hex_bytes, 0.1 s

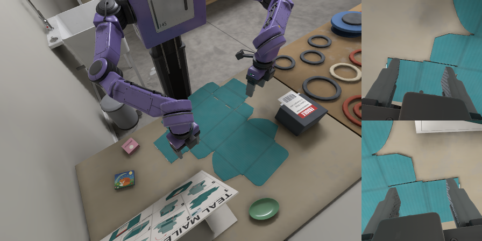R -64 561 255, 0 100 0, -76 0 -65, 68. L 222 562 499, 0 100 0, -76 0 -65, 62. Base. Camera 653, -13 83 55, 99 15 0

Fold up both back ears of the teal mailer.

80580287A800800800880803807879800800800901800800800
